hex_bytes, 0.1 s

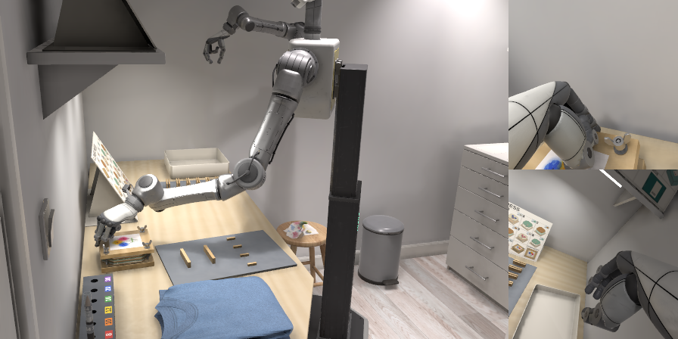R -180 220 2406, 0 100 1, -100 0 6, 22, tips 15 32 134, 26 70 136, 7 70 135, -11 43 71. L -474 710 1451, -39 91 -12, 46 31 83, 0, tips 22 -47 87, 18 -56 136, 7 -47 80, -11 -44 71. Base. Camera 772, 1 30 95, 100 -2 0

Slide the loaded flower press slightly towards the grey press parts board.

800800800800800800CA68008008008008008008008008008008008007F280F7F7800800800FFF800800800800800800800800800800800800800800800
